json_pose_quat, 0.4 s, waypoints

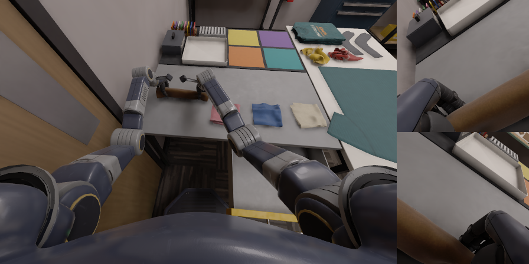R 695 -4 780, 1 10 -99, 100 -8 0, 18, tips 14 26 125, 21 59 126, 4 59 126, -12 59 122, -27 54 110. L 713 193 781, -1 -11 -99, -100 8 0, 18, tips 15 -28 124, 21 -63 126, 4 -60 125, -13 -54 122, -28 -56 109. Base. Head 0 60. Camera 102 1 1370, 50 0 -87, 0 -100 0
{"right": {"position": [0.695, -0.004, 0.780], "rotation": [0.036, -0.733, -0.678, -0.037], "gripper": 0.018, "thumb": [0.014, 0.026, 0.125], "index": [0.021, 0.059, 0.126], "middle": [0.004, 0.059, 0.126], "ring": [-0.012, 0.059, 0.122], "little": [-0.027, 0.054, 0.110]}, "left": {"position": [0.713, 0.193, 0.781], "rotation": [0.039, 0.676, -0.735, 0.036], "gripper": 0.018, "thumb": [0.015, -0.028, 0.124], "index": [0.021, -0.063, 0.126], "middle": [0.004, -0.060, 0.125], "ring": [-0.013, -0.054, 0.122], "little": [-0.028, -0.056, 0.109]}, "base": [0.000, 0.000, 0.000], "head": [0.002, 1.048]}

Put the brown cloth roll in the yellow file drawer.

{"right": {"position": [0.691, -0.004, 0.796], "rotation": [0.036, -0.730, -0.682, -0.038], "gripper": 0.003, "thumb": [0.015, 0.037, 0.123], "index": [0.020, 0.053, 0.124], "middle": [0.004, 0.056, 0.125], "ring": [-0.012, 0.058, 0.121], "little": [-0.028, 0.054, 0.110]}, "left": {"position": [0.709, 0.194, 0.797], "rotation": [0.038, 0.679, -0.732, 0.037], "gripper": 0.003, "thumb": [0.017, -0.047, 0.119], "index": [0.020, -0.051, 0.122], "middle": [0.004, -0.054, 0.123], "ring": [-0.013, -0.055, 0.121], "little": [-0.027, -0.057, 0.109]}, "base": [0.000, 0.000, 0.001], "head": [0.004, 1.047]}
